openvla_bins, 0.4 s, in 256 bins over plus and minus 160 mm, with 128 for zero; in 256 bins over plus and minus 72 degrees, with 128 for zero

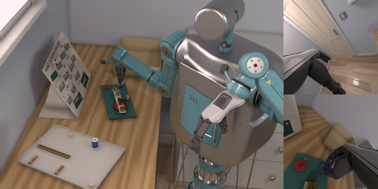R -112 -84 2151, -6 83 55, 20 -53 82, 21, tips 14 27 125, 24 63 125, 6 62 124. L 182 116 1082, -5 83 55, 76 -33 56, 96, tips 15 12 123, 21 -106 124, 4 -106 125. Base. Camera 1188, 5 -83 -55

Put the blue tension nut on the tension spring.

128 128 128 128 128 128 67 127 116 130 129 134 129 128 135 130 128 128 128 128 128 128 255 128 128 128 128 128 128 128 128 128 128 128 128
